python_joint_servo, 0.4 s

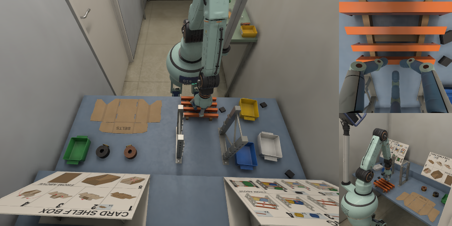R joints -8 19 133 -4 18 -48, 322 47 76, 0 0 -100, 52 86 0, 28, tips 0 -28 145, 17 10 144, -16 10 144. Torso joints 249. Base. Camera 803 -94 842, -52 -4 -86, -4 100 -2
arm.servo_j([-0.133, 0.339, 2.325, -0.063, 0.321, -0.837])
arm.gripper.move(0.028)
arm.move_thumb(0.000, -0.028, 0.145)
arm.move_index(0.017, 0.010, 0.144)
arm.move_middle(-0.016, 0.010, 0.144)
torso.move(0.249)
base.move(0.000, 0.000, 0.000)

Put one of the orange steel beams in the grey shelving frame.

arm.servo_j([-0.132, 0.339, 2.325, -0.062, 0.321, -0.839])
arm.gripper.move(0.040)
arm.move_thumb(0.000, -0.028, 0.147)
arm.move_index(0.025, 0.015, 0.147)
arm.move_middle(-0.024, 0.014, 0.147)
